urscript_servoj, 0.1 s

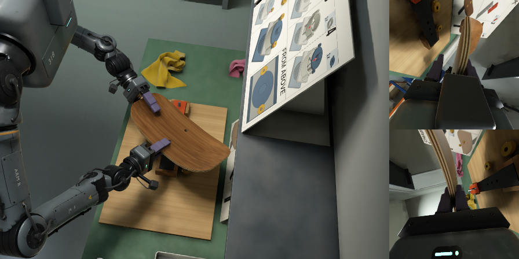R joints 17 46 -84 102 23 8 -57, 362 -30 190, 56 80 -21, -12 -17 -98, 13. L joints -43 6 0 115 -36 -5 98, 294 95 187, 70 -61 -37, 45 -3 89, 50. Torso joints 690. Base. Camera 516 -752 1349, -5 57 -82, 99 15 5
servoj([0.2968, 0.8056, -1.4694, 1.7765, 0.4009, 0.1480, -0.9956]) # right
rq_move(218) # right
servoj([-0.7570, 0.0981, -0.0014, 2.0149, -0.6234, -0.0874, 1.7117]) # left
rq_move(119) # left
set_torso([0.690])
set_base([0.000, 0.000, 0.0000])

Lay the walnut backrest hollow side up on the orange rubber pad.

servoj([0.2947, 0.8042, -1.4687, 1.7726, 0.4065, 0.1590, -0.9957]) # right
rq_move(255) # right
servoj([-0.7583, 0.0979, -0.0014, 2.0131, -0.6228, -0.0771, 1.7060]) # left
rq_move(227) # left
set_base([0.000, 0.000, 0.0001])
